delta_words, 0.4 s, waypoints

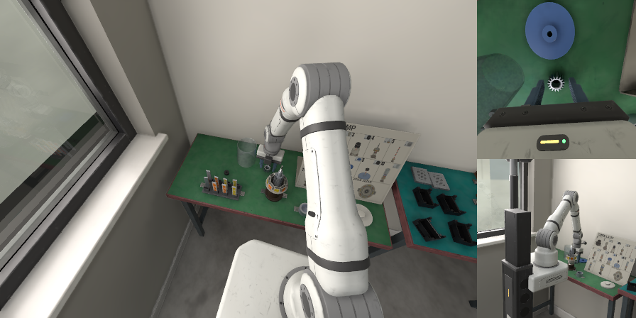R 138 771 536, 0 100 0, 94 0 -35, 50. Base. Camera 1547, 0 80 60, 100 0 0

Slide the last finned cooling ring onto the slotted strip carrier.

R down 6 tipaway 0 close 40 B500500500
